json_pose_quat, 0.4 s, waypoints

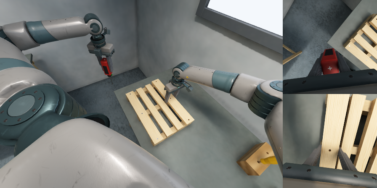R 579 145 82, -1 0 -100, -92 40 1, 62. L 413 545 257, 0 0 -100, 40 -92 0, 42. Base. Head 37 54. Camera 114 49 730, 47 36 -81, 61 -80 0
{"right": {"position": [0.579, 0.145, 0.082], "rotation": [0.002, 0.547, -0.837, -0.003], "gripper": 0.062}, "left": {"position": [0.413, 0.545, 0.257], "rotation": [0.000, 0.979, 0.202, 0.000], "gripper": 0.042}, "base": [0.000, 0.000, 0.000], "head": [0.650, 0.939]}

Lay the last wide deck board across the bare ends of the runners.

{"right": {"position": [0.590, 0.143, 0.066], "rotation": [-0.002, 0.545, -0.838, 0.001], "gripper": 0.052}, "left": {"position": [0.413, 0.545, 0.258], "gripper": 0.032}}
